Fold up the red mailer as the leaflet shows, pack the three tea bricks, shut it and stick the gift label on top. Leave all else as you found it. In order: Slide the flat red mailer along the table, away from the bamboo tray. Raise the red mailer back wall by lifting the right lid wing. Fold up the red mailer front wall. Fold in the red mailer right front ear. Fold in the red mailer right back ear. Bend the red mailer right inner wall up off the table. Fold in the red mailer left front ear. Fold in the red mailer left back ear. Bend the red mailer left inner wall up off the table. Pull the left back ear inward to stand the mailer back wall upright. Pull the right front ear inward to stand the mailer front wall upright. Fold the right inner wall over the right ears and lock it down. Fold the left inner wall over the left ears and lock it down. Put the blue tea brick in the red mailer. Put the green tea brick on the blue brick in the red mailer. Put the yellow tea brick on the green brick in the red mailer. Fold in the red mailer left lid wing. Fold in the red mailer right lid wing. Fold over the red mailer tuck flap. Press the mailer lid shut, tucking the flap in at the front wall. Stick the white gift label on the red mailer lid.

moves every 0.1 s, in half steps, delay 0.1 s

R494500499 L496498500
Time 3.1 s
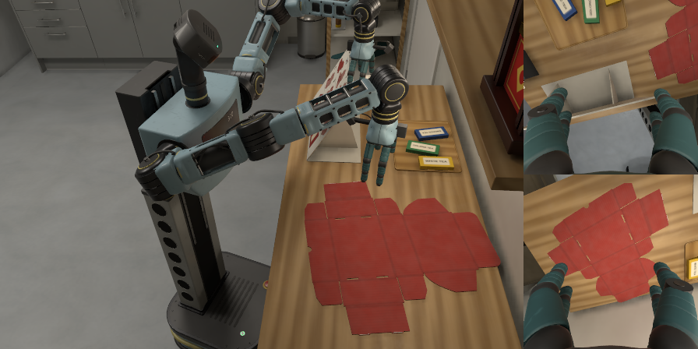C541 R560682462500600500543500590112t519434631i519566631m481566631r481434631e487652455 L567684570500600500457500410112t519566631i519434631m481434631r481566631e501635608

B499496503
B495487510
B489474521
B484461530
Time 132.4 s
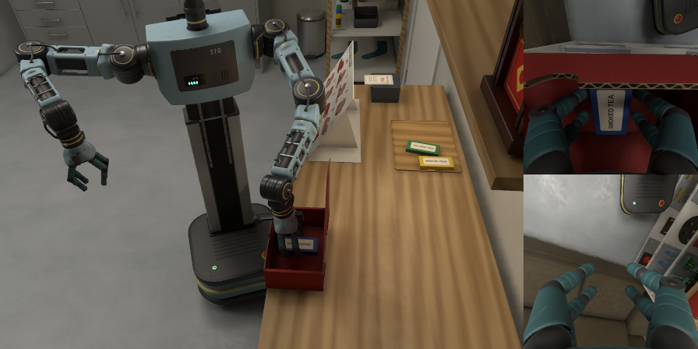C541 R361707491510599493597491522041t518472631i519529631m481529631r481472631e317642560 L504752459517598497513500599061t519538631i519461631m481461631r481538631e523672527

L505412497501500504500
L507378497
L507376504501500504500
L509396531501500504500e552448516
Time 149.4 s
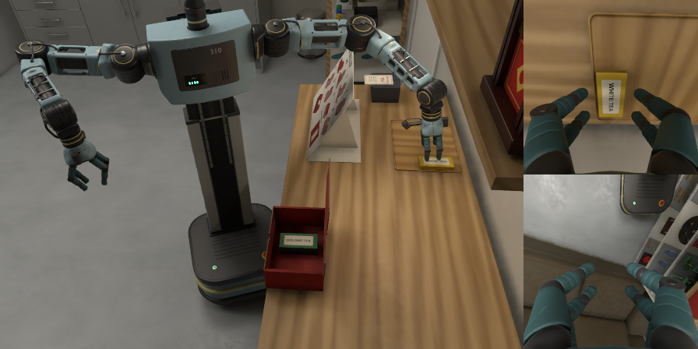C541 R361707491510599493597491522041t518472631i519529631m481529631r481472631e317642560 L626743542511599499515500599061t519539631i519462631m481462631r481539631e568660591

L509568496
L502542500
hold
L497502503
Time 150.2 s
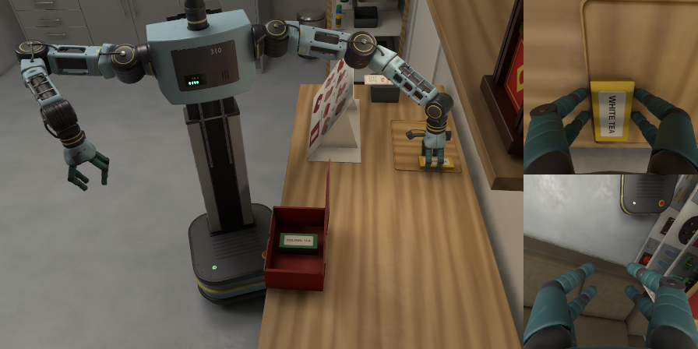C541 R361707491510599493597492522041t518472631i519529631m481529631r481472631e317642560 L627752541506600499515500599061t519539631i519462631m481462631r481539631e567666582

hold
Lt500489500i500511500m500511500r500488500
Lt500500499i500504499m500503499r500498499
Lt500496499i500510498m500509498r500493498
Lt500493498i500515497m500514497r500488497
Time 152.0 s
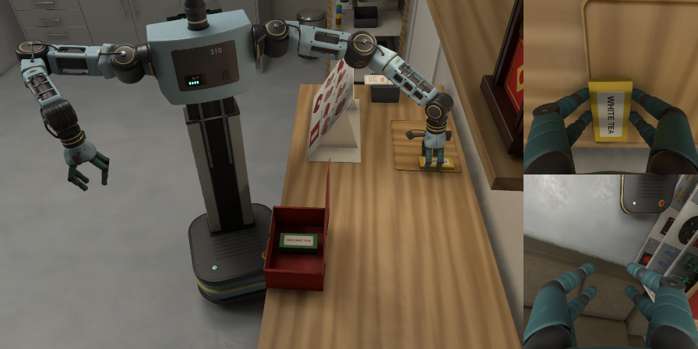C541 R361707491510599493597492522041t518472631i519529631m481529631r481472631e317642560 L627752541506600499515500599050t519533631i519467631m481467631r481534631e567665582

L487408495
L462374479
L430372464
L398394444498500498500
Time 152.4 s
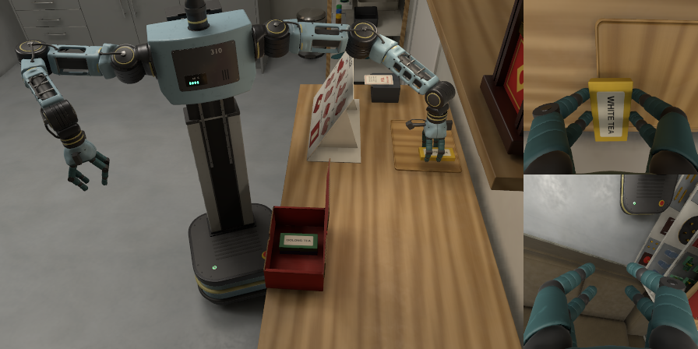C541 R362707491510599493597492522041t518472631i519529631m481529631r481472631e317642560 L622736538506600499515500599050t519533631i519467631m481467631r481534631e569658592

L376420431
L362452423498502498500
L353472423500502498500
L345484434
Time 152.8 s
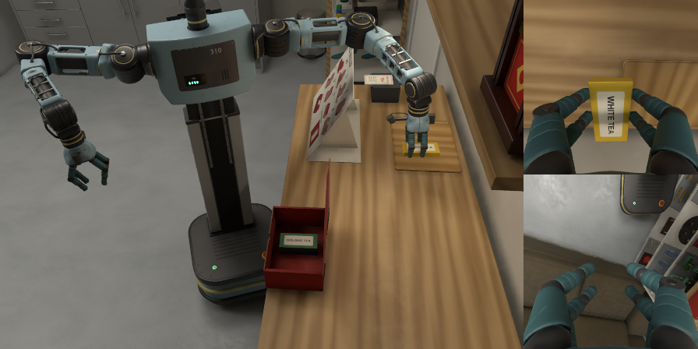C541 R361707491510599493597492522041t518472631i519529631m481529631r481472631e317642560 L600725526508600499515500599050t519533631i519467631m481467631r481534631e568655596

L339490449
L333494470499500504500
L330496490
L329498504501500506500
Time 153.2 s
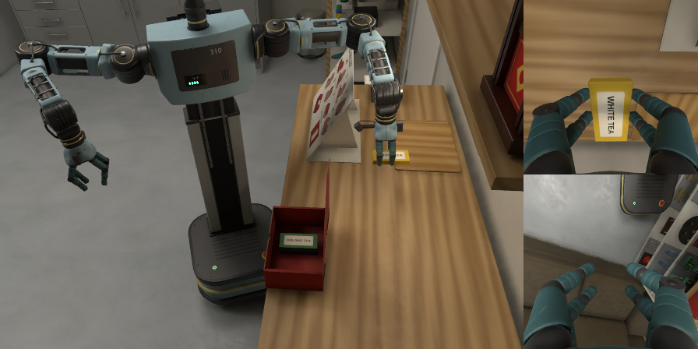C541 R361707491510599493597492522041t518472631i519529631m481529631r481472631e317642560 L573724519508600499515500599050t519533631i519467631m481467631r481534631e568655595

L329498510500500508500
L329500512
L327502510501500506500e503506451
L330504498e498510421
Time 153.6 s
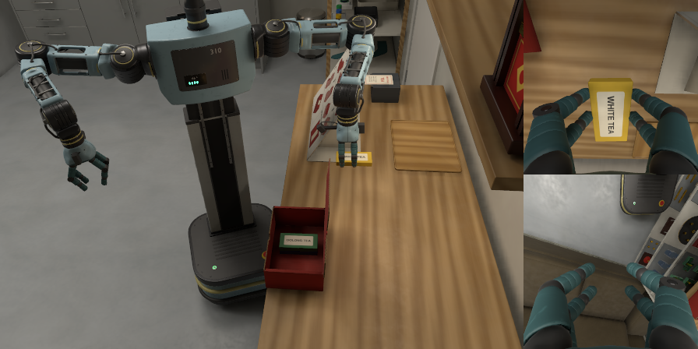C541 R361707491510599493597492522041t518472631i519529631m481529631r481472631e317642560 L544724520506600499515500599050t519533631i519467631m481467631r481534631e569657591

L332504480e490516391
L343506458500500500500e478518364
L358506439500500498500e461522349
L391506413
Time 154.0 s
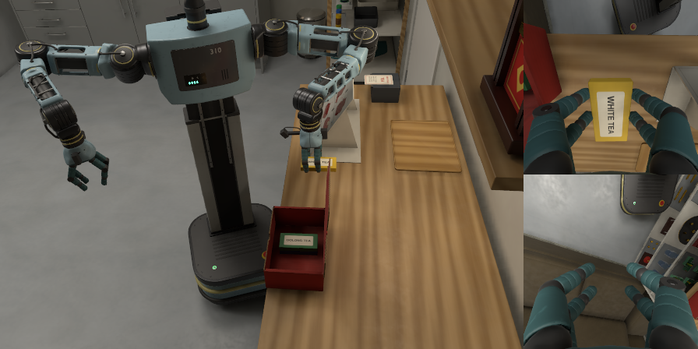C541 R361707491510599493597492522041t518472631i519529631m481529631r481472631e317642560 L518725514506600499515500599050t519533631i519467631m481467631r481534631e566659570

L426502395
L455502381
L473502375500498502500
L480502372
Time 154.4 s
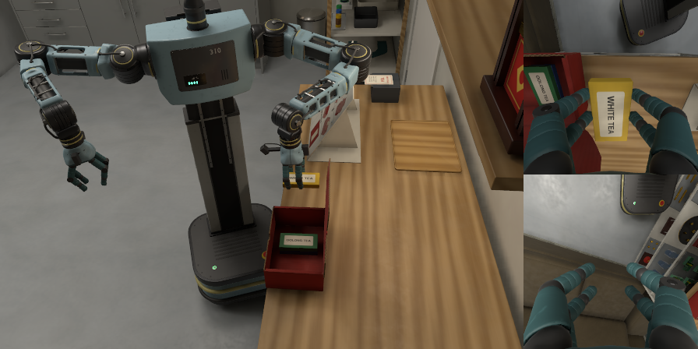C541 R361707491510599493597492522041t518472631i519529631m481529631r481472631e317642560 L508725495507600500515499599050t519533631i519467631m481467631r481534631e556662551

L482502371498498502500
L482502371e422498420
L484504371498498502500
L488518384
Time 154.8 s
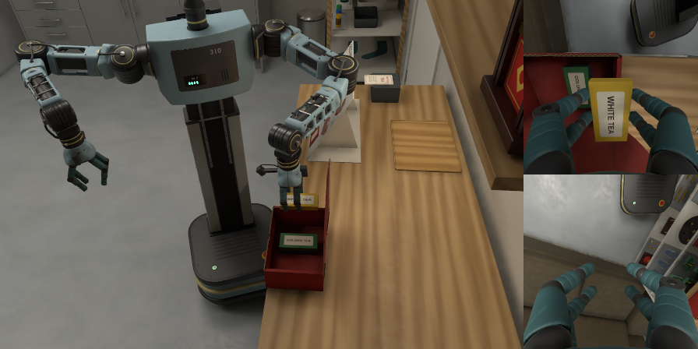C541 R361707491510599493597492522041t518472631i519529631m481529631r481472631e317642560 L505726472506600501513499599050t519533631i519467631m481467631r481534631e543662537

L489538403
L492568439
L497588470496500501500
L500586492
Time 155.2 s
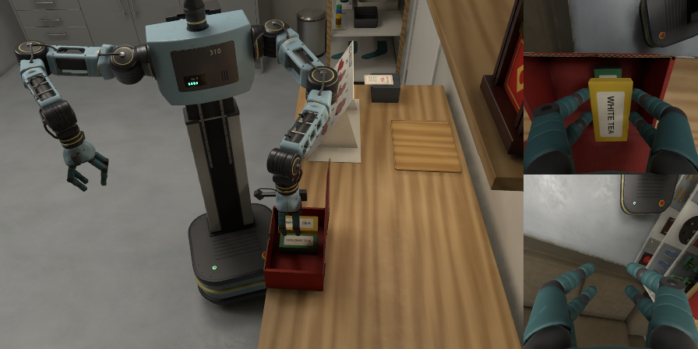C541 R361707490510599493597491522041t518472631i519529631m481529631r481472631e317642560 L504735459506600501513499599050t519533631i519467631m481467631r481534631e530667529

L502566500
L499538504
hold
L500504502
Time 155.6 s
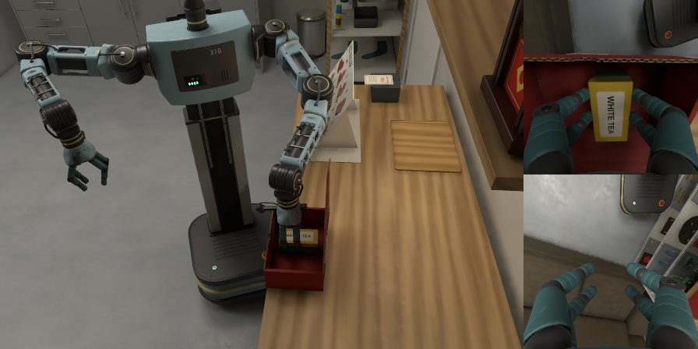C541 R361707491510599493597491522041t518472631i519529631m481529631r481472631e317642560 L504744459505600499513500599050t519533631i519467631m481467631r481534631e528671529

hold
hold
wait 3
L503498505
L505500505
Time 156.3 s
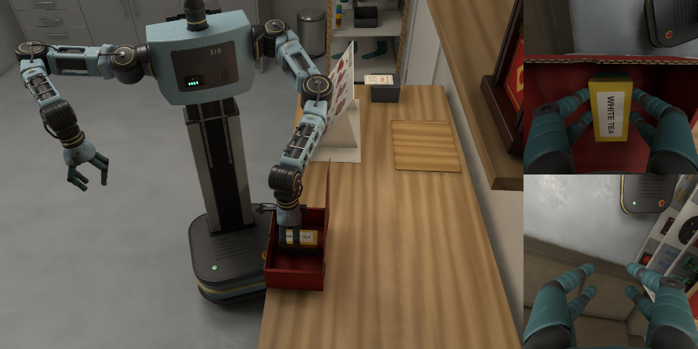C541 R361707491510599493597491522041t518472631i519529631m481529631r481472631e317642560 L504744459505600499513500599050t519533631i519467631m481467631r481534631e528671529

hold
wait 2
Lt500494500i500510499m500509499r500491499
Lt500498500i500503500m500503500r500497500
Lt500501500i500499500m500499500r500501500
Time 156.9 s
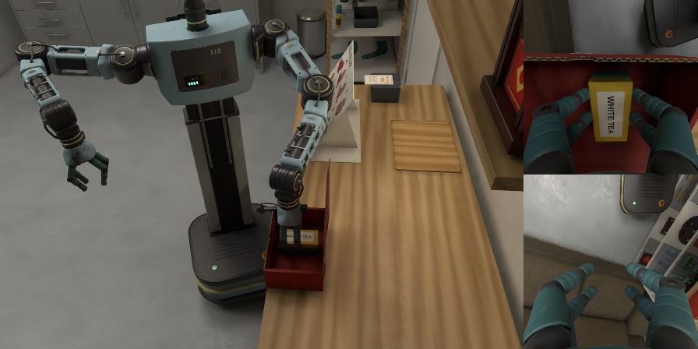C541 R361707491510599493597491522041t518472631i519529631m481529631r481472631e317642560 L504744459505600499513500599051t519533631i519466631m481467631r481534631e528671529

Lt500503500i500497500m500497500r500503500
Lt500505500i500496500m500496500r500504500
Lr500504500
Lm500497500
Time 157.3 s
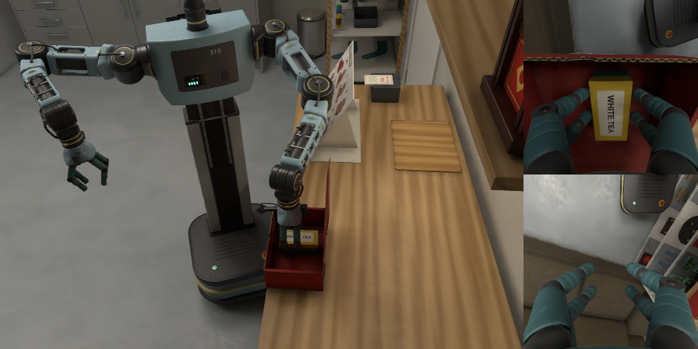C541 R361707491510599493597491522041t518472631i519529631m481529631r481472631e317642560 L504744459505600499513500599059t519538631i519463631m481463631r481537631e528671529

Lr500501500
Li500499500
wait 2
L507456497
L513416495502500502500e515456497
L512388509501500504500e536446506
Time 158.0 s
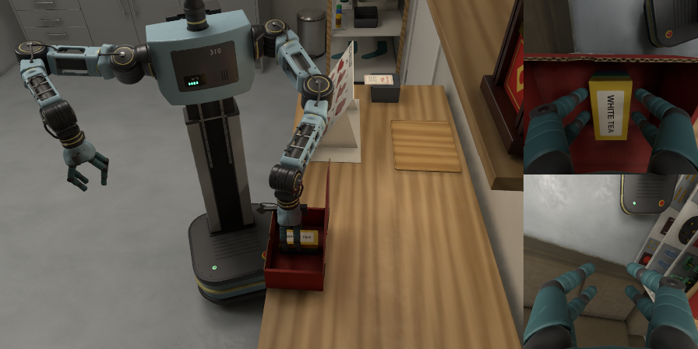C541 R361707491510599493597491522041t518472631i519529631m481529631r481472631e317642560 L504741459505600499513500599061t519539631i519462631m481462631r481539631e529669529

L506388534501500504500
L495400565501502504500
L489414584501508504500
L490430588499520504500
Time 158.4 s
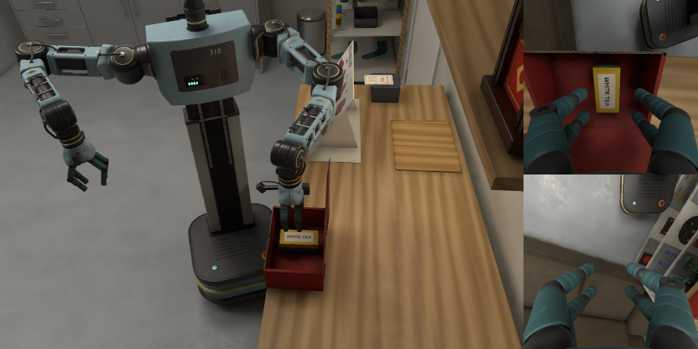C541 R361707491510599493597491522041t518472631i519529631m481529631r481472631e317642560 L505723464503600499513501599061t519539631i519462631m481462631r481539631e540661534

L494444579500536502500
L499456566498550500500
L504462552496562499500
L506468545494566499500e530482529
